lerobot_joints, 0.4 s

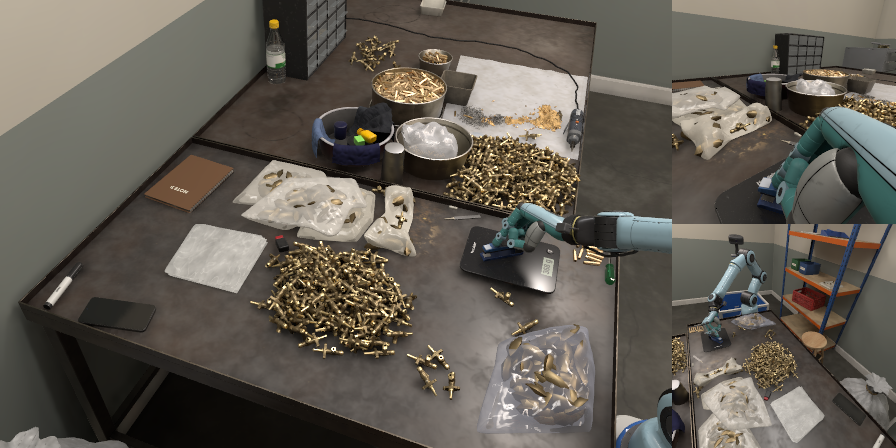R joints 57 -46 79 95 96 29 -75, 654 -354 809, 57 17 -80, 55 -81 22, 0, tips 25 53 95, 20 58 149, 7 52 89, -12 48 79, -26 46 71. Camera 671 722 1737, 26 -71 -66, -93 -36 2
{"j1.pos": 57.4, "j2.pos": -45.5, "j3.pos": 78.9, "j4.pos": 95.0, "j5.pos": 95.9, "j6.pos": 28.7, "j7.pos": -75.1, "grip.pos": 0, "thumb_x.pos": 24.8, "thumb_y.pos": 52.6, "thumb_z.pos": 95.4, "index_x.pos": 20.2, "index_y.pos": 58.4, "index_z.pos": 148.7, "middle_x.pos": 7.0, "middle_y.pos": 52.0, "middle_z.pos": 88.6, "ring_x.pos": -11.8, "ring_y.pos": 47.6, "ring_z.pos": 79.1, "little_x.pos": -26.4, "little_y.pos": 45.9, "little_z.pos": 71.0}

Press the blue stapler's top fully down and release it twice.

{"j1.pos": 57.4, "j2.pos": -46.1, "j3.pos": 80.9, "j4.pos": 94.4, "j5.pos": 97.1, "j6.pos": 28.7, "j7.pos": -76.6, "grip.pos": 0, "thumb_x.pos": 24.8, "thumb_y.pos": 52.0, "thumb_z.pos": 95.4, "index_x.pos": 20.2, "index_y.pos": 57.0, "index_z.pos": 148.6, "middle_x.pos": 7.0, "middle_y.pos": 52.0, "middle_z.pos": 88.5, "ring_x.pos": -12.0, "ring_y.pos": 47.5, "ring_z.pos": 78.9, "little_x.pos": -26.6, "little_y.pos": 45.9, "little_z.pos": 70.8}
